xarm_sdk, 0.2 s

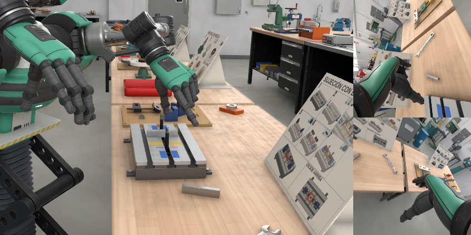R 467 -400 258, 0 1 -100, 100 0 0, 96, tips 15 -12 123, 21 106 124, 4 106 125, -13 107 122, -28 104 102. L 551 -65 176, 20 25 -95, -83 56 -2, 70, tips 15 11 123, 15 -104 124, 7 -44 74, -10 -40 66, -22 -39 60. Base. Camera 880 -943 437, -34 90 -27, 93 37 4
right.set_servo_cartesian([467.3, -400.5, 257.9, -179.8, -0.3, 90.2])
right.set_gripper_position(850)
right.move_thumb(15.0, -12.0, 123.1)
right.move_index(21.1, 105.7, 124.2)
right.move_middle(4.0, 106.3, 125.3)
right.move_ring(-12.5, 106.7, 121.6)
right.move_little(-28.1, 104.4, 102.2)
left.set_servo_cartesian([551.3, -65.3, 176.3, -178.5, 18.4, -123.6])
left.set_gripper_position(620)
left.move_thumb(15.0, 11.5, 123.2)
left.move_index(15.3, -103.5, 124.5)
left.move_middle(6.6, -43.6, 74.0)
left.move_ring(-9.9, -40.0, 66.2)
left.move_little(-21.6, -38.6, 59.6)
base.move(0.0, 0.0, 0.0)

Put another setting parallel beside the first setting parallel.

right.set_servo_cartesian([467.3, -400.7, 257.9, -179.9, -0.4, 90.2])
left.set_servo_cartesian([573.3, -65.5, 175.0, -178.8, 18.8, -106.8])
left.set_gripper_position(618)
left.move_thumb(15.1, 10.6, 123.2)
left.move_index(15.3, -105.0, 124.3)
left.move_middle(6.6, -43.6, 74.1)
left.move_ring(-9.9, -39.9, 66.2)
left.move_little(-21.4, -38.6, 59.6)
base.move(-0.1, -0.2, 0.0)
